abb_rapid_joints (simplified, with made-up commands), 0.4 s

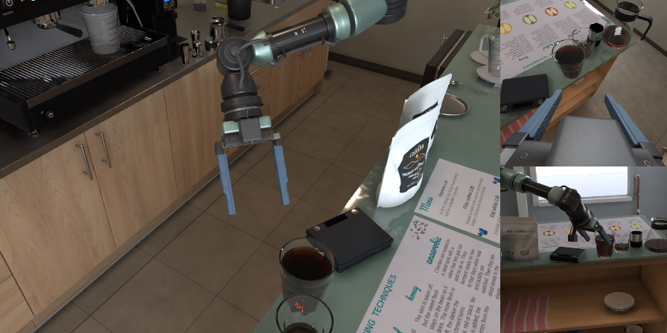R joints -47 91 105 129 141 79 84, 512 -75 117, 65 5 -76, 7 -100 0, 80. Torso joints 852. Camera 1022 -188 604, -77 15 -62, 19 98 1
MoveAbsJ [-46.9,91.1,105.2,128.7,140.7,78.5,84.3], v10, fine, tool0;
g_MoveTo 80.0;
Set_torso [852.3];

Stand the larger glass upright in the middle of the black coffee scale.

MoveAbsJ [-50.5,85.9,116.0,122.8,160.9,71.3,80.3], v200, fine, tool0;
